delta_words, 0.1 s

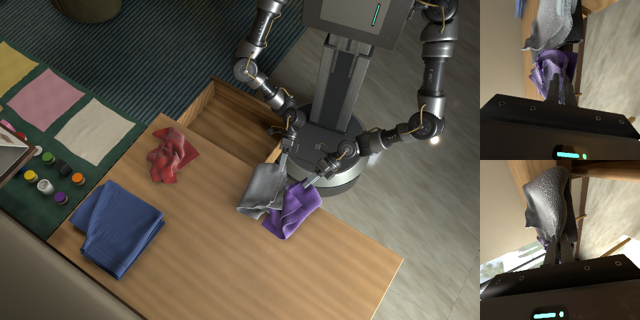R 120 1653 804, -26 47 -84, 14 88 45, 5. L 215 1653 733, -73 47 -50, 39 88 27, 6. Base. Camera 2482, -2 89 46, 100 3 0

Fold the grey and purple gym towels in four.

R close 2 L left 1 close 2 B500500500
